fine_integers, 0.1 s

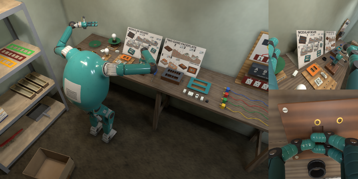R 487 -285 850, 1 5 -100, -3 100 5, 0, tips 0 -6 128, 12 4 130, -12 4 130. L 501 281 1193, 64 -76 -7, -70 -62 35, 126, tips 0 75 145, 12 -74 147, -12 -74 147. Base. Camera -862 -991 2171, 58 35 -73, 51 -86 0
48725,-28514,84951,-410,31320,851,0,0,-560,12839,1151,379,12967,-1151,364,12955,50050,28065,119326,17954,-4676,14152,12610,0,7515,14544,1152,-7408,14653,-1151,-7408,14653,0,0,0

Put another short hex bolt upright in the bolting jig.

48726,-28513,85251,-408,31315,851,0,0,-499,12750,1151,275,12900,-1151,262,12889,50051,28096,119324,17955,-4676,14152,12610,0,7515,14544,1151,-7410,14652,-1152,-7410,14652,6,-2,0
